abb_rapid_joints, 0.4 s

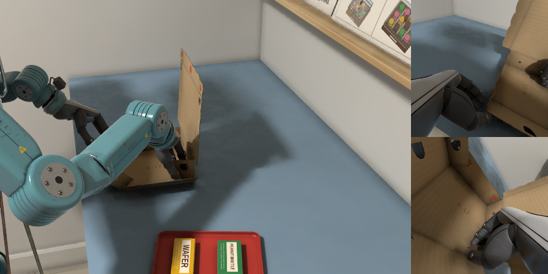R joints 42 27 -55 94 42 -54 -24, 505 -73 815, 27 -11 -96, 36 93 0, 6, tips 14 27 123, 20 46 122, 4 50 124. L joints -17 12 -28 131 -15 -63 94, 344 83 828, 30 -66 -69, -72 -63 29, 22, tips 15 -29 124, 21 -65 125, 4 -65 125. Torso joints 327. Base. Camera 291 -1071 1475, 24 84 -48, 96 -27 0
T_ROB_R: MoveAbsJ [41.5,26.7,-55.3,93.5,41.7,-54.2,-24.2], vmax, fine, tool0;
T_ROB_R: g_MoveTo 6.4;
T_ROB_R: Set_thumb [13.7,26.5,123.2];
T_ROB_R: Set_index [20.3,45.9,122.0];
T_ROB_R: Set_middle [3.8,50.0,124.3];
T_ROB_L: MoveAbsJ [-17.2,12.0,-28.1,130.6,-14.8,-63.4,93.8], vmax, fine, tool0;
T_ROB_L: g_MoveTo 21.5;
T_ROB_L: Set_thumb [15.0,-28.7,123.7];
T_ROB_L: Set_index [21.0,-65.4,125.1];
T_ROB_L: Set_middle [4.1,-65.1,125.1];
Set_torso [326.9];
Set_base [0.0,0.0,0.0];

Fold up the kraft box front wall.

T_ROB_R: MoveAbsJ [40.9,26.7,-55.5,92.3,42.1,-53.0,-25.0], vmax, fine, tool0;
T_ROB_R: g_MoveTo 9.3;
T_ROB_R: Set_thumb [18.6,24.9,123.9];
T_ROB_R: Set_index [20.7,49.5,123.6];
T_ROB_R: Set_middle [3.8,50.3,124.3];
T_ROB_L: MoveAbsJ [-10.8,13.3,-29.1,129.8,-11.8,-68.0,95.3], vmax, fine, tool0;
T_ROB_L: Set_thumb [15.2,-28.6,123.8];
Set_base [0.0,0.1,0.0];
